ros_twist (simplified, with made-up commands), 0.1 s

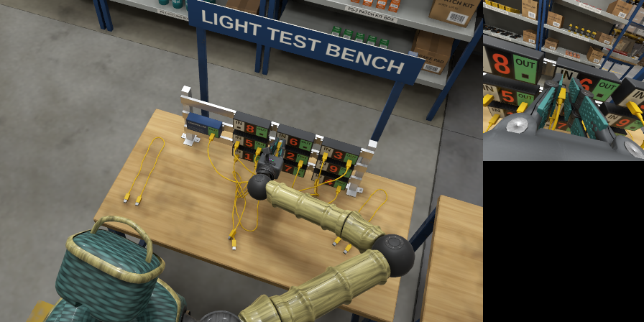R 830 -331 1122, 93 -22 -28, -24 -97 -1, 15. Base. Camera -191 -264 2591, 54 4 -84, 11 -99 3

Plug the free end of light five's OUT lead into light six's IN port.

twist: {linear: {x: 0.018, y: -0.005, z: -0.002}, angular: {x: 0.00, y: 0.00, z: 0.00}}
gripper: {position: 0.006}
cmd_vel: {linear: {x: 0.000, y: 0.000}, angular: {z: 0.00}}
